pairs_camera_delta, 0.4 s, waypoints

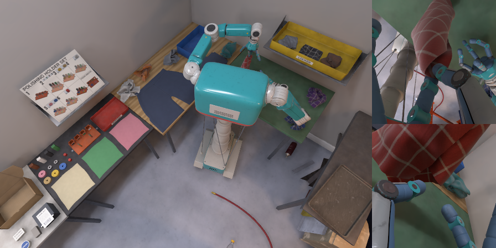R 589 -370 1682, -74 -50 45, 65 -70 30, 30, tips 0 -22 123, 96 0 108, 0 22 123, -96 0 108. L 469 -508 1509, 7 45 89, 64 -71 31, 0, tips 0 7 125, 75 0 122, 0 -1 126, -83 0 119. Base. Camera 2350, -8 -45 -89

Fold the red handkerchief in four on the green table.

R: position x=-2 y=+4 z=+1 rotation rx=+0.1 ry=-2.0 rz=-1.9 grip=+1 thumb thumb_x=+0 thumb_y=+0 thumb_z=+0 index index_x=+0 index_y=+0 index_z=+0 middle middle_x=+0 middle_y=+0 middle_z=+0 ring ring_x=+0 ring_y=+0 ring_z=+0 | L: position x=+0 y=-2 z=-2 rotation rx=+0.7 ry=+4.3 rz=+8.4 thumb thumb_x=+0 thumb_y=-17 thumb_z=-10 index index_x=+0 index_y=+0 index_z=+0 middle middle_x=+0 middle_y=+23 middle_z=-13 ring ring_x=-2 ring_y=+0 ring_z=-2 | base forward=+0 left=+0 turn_left=+0.0
